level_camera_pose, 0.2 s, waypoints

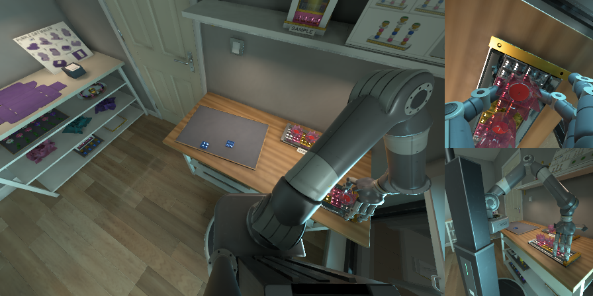R 630 765 179, 0 100 1, -12 1 -99, 58, tips 0 -43 169, 30 95 176, 0 39 169, -30 95 176. Camera 824, 0 85 53, 100 0 0
R658691295500600501488501401058t500500500i500500500m500500500r500500500

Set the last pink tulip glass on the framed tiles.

R657691295500600501488501401068t500495507i500503498m500506509r500502499
